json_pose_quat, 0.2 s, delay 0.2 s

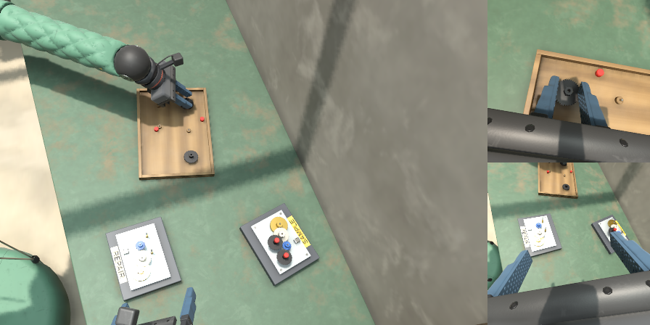R 501 -382 322, 49 56 -67, 87 -30 39, 110. L 831 126 39, 60 -30 -74, -44 -90 0, 28. Camera 461 -499 1143, 34 31 -89, 85 -50 15
{"right": {"position": [0.501, -0.382, 0.322], "rotation": [0.059, -0.699, -0.588, -0.403], "gripper": 0.110}, "left": {"position": [0.831, 0.126, 0.039], "rotation": [0.084, 0.908, -0.212, 0.352], "gripper": 0.028}}

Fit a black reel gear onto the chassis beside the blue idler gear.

{"right": {"rotation": [0.060, -0.699, -0.588, -0.403]}, "left": {"position": [0.831, 0.126, 0.036], "rotation": [0.084, 0.907, -0.213, 0.354]}}
